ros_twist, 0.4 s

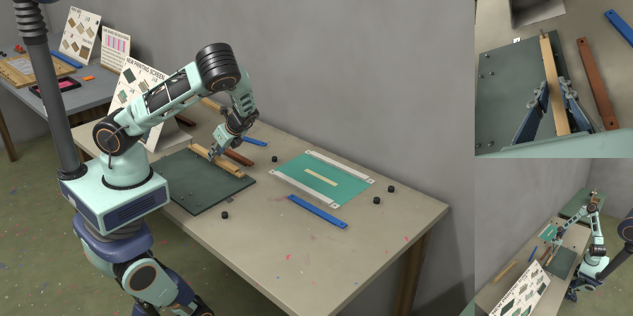R 402 61 56, -3 59 -81, 100 2 -2, 23. Base. Camera -432 -1036 879, 56 65 -52, 74 -67 -4

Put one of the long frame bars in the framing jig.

twist: {linear: {x: 0.002, y: 0.000, z: -0.023}, angular: {x: 0.00, y: 0.00, z: 0.00}}
gripper: {position: 0.000}
cmd_vel: {linear: {x: 0.000, y: 0.000}, angular: {z: 0.000}}
